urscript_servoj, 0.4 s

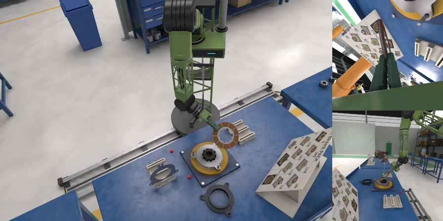R joints -2 56 128 117 61 -71, 755 214 189, 34 79 -52, -55 -28 -79, 5. Torso joints 894. Base. Camera 1537 178 1212, -65 -20 -74, -18 98 -10
servoj([-0.0384, 0.9696, 2.2332, 2.0478, 1.0563, -1.2305])
rq_move(244)
set_torso([0.894])
set_base([0.000, 0.000, 0.0000])

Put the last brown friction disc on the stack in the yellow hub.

servoj([0.0310, 1.1028, 2.2384, 2.1801, 1.3607, -1.5694])
rq_move(255)
